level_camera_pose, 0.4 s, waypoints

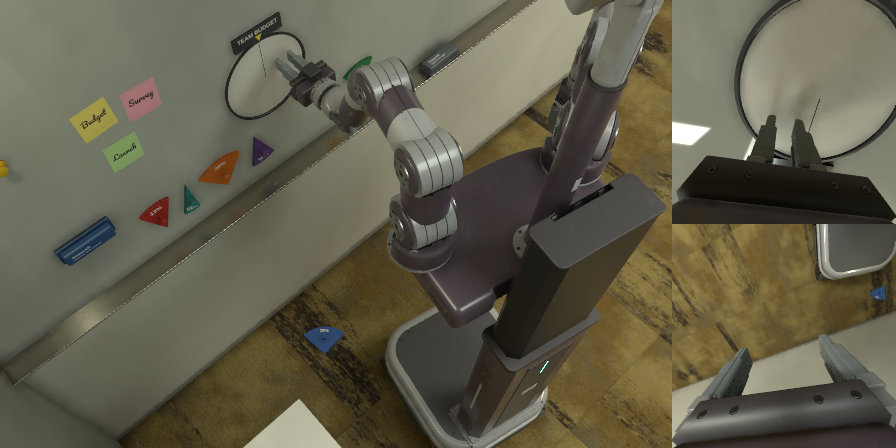R 548 1378 1145, 0 100 0, -87 0 -49, 94. L -176 1060 1076, -66 0 75, -75 1 -66, 24. Base. Camera 2237, -5 86 52, 100 6 0
R637844536500600500413500451094 L456765519434500575425501434024 B500500500

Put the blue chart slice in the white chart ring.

L461767512435503576424501435024
